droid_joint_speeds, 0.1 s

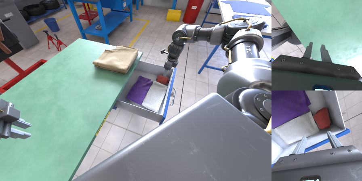R joints 95 64 -113 88 -69 0 -90, 496 -536 812, 6 -3 -100, 41 -91 5, 70. L joints 132 35 -121 137 -63 20 -83, 387 240 1001, 0 0 -100, 100 0 0, 28. Torso joints 679. Base. Head -30 54. Camera 114 -37 1365, 51 -29 -81, -50 -87 0

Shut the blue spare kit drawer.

[-0.06, 0.39, 0.14, 0.39, 0.11, -0.05, 0.52, 0.39, 0.01, -0.01, 0.01, 0.02, 0.00, 0.00, 0.04, 0.75, 0.000, 0.000, 0.000, 0.00, 0.00, 0.00]
